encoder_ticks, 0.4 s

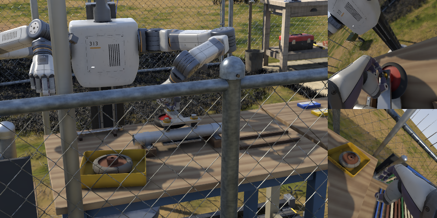R joints 99 47 -80 101 -111 83 -127, 609 -205 223, 0 0 -100, 100 0 0, 45, tips 15 17 124, 24 76 126, 6 77 125, -10 40 66, -21 39 59. L joints 98 46 -101 90 131 -95 -106, 468 209 101, 0 -1 -100, 86 51 -1, 5, tips 18 -33 106, 18 -61 108, 6 -45 63, -10 -42 56, -22 -41 51. Torso joints 593. Base. Camera 2090 -86 651, -94 16 -31, 17 98 -2
3172,2587,1134,3195,786,2987,608,45,15,17,124,24,76,126,6,77,125,-10,40,66,-21,39,59,3161,2568,899,3068,3543,967,837,5,18,-33,106,18,-61,108,6,-45,63,-10,-42,56,-22,-41,51,593,0,0,2048

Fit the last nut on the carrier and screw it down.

3171,2586,1133,3196,785,2986,609,45,15,17,124,24,76,126,6,77,125,-10,40,65,-21,39,58,3213,2444,820,3067,3445,804,430,0,18,-38,103,19,-53,105,6,-44,63,-10,-43,56,-22,-41,51,594,0,0,2048
